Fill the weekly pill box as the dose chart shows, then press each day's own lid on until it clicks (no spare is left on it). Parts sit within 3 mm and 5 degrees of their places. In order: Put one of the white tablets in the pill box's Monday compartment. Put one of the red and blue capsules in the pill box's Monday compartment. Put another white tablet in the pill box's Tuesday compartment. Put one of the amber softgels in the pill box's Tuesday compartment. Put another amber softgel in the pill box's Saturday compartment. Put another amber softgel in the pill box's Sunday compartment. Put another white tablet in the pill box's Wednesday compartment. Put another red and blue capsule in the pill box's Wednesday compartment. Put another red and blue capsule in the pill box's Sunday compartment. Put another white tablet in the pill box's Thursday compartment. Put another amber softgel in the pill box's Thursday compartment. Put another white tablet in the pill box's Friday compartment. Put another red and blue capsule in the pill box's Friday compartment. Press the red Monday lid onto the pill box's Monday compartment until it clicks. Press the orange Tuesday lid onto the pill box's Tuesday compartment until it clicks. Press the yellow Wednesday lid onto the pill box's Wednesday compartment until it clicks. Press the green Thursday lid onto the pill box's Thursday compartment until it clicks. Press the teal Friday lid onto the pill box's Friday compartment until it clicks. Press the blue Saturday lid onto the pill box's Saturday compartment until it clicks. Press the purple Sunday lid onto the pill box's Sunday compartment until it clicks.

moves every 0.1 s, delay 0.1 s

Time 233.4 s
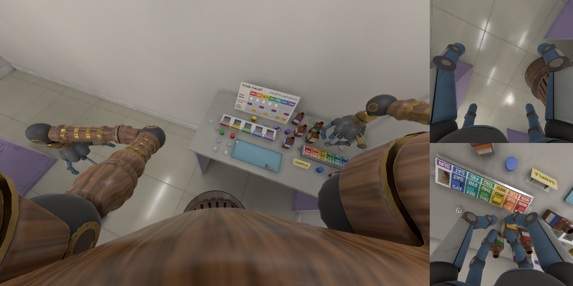C563 R660677347501600500427501568032t500475679i525500679m500526679r474500679e671547260 L331693322500600500567500574195t500610679i610500679m500390679r390500679e434636324

R458491527500486501500
R457496527500485500500
R457498528500486500500e492506540
R457500528500486501500e490505541
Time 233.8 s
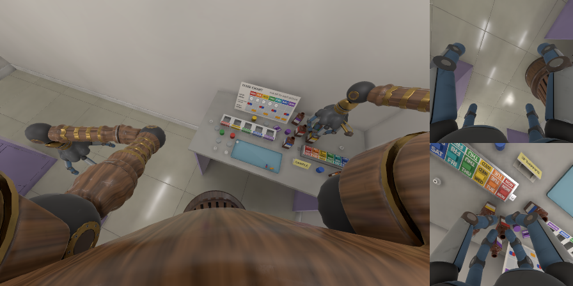C563 R641674359501600500414501551032t500475679i525500679m500526679r474500679e669546274 L331692322500600500567500574195t500610679i610500679m500390679r390500679e434636324

R459507527500486501500
R460515526500487500500
R461518526501487500500
R461520525501487500500e484520540
